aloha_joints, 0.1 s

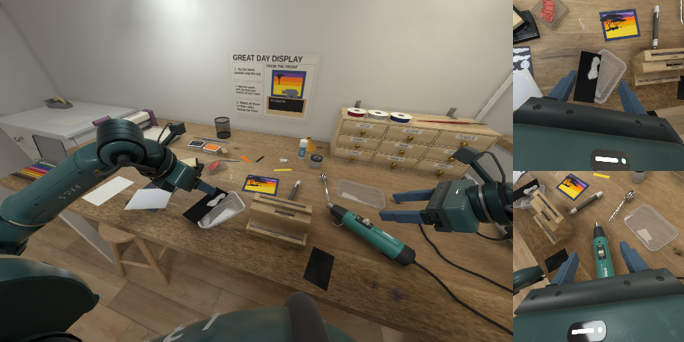R joints 25 68 -14 124 -90 67 -14, 439 -233 141, 43 57 -70, 80 -60 0, 75. L joints 35 62 -20 136 -112 90 31, 413 242 138, 51 -21 -83, -39 -92 0, 76. Torso joints 266. Base. Camera 114 19 447, 77 17 -61, 22 -98 0
[0.610, 1.090, -0.347, 2.377, -1.955, 1.571, 0.536, 0.69, 0.436, 1.186, -0.242, 2.159, -1.565, 1.161, -0.241, 0.68, 0.266, 0.000, 0.000, 0.000]

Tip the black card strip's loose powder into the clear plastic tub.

[0.539, 1.113, -0.341, 2.371, -1.991, 1.512, 0.518, 0.69, 0.401, 1.174, -0.257, 2.159, -1.599, 1.130, -0.252, 0.68, 0.266, 0.000, 0.000, 0.000]
